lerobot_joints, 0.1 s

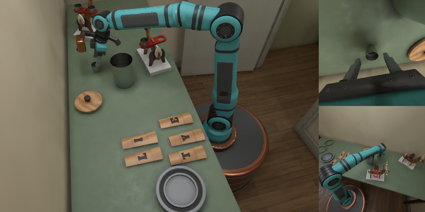R joints 33 4 100 13 59 -39, 671 -348 78, 35 0 -94, -1 100 0, 66. Camera 628 664 894, -18 -60 -78, -96 29 0
{"j1.pos": 33.3, "j2.pos": 4.3, "j3.pos": 99.8, "j4.pos": 13.3, "j5.pos": 59.0, "j6.pos": -39.3, "grip.pos": 60}

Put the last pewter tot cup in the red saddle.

{"j1.pos": 32.9, "j2.pos": 5.4, "j3.pos": 100.8, "j4.pos": 13.4, "j5.pos": 56.9, "j6.pos": -39.5, "grip.pos": 60}
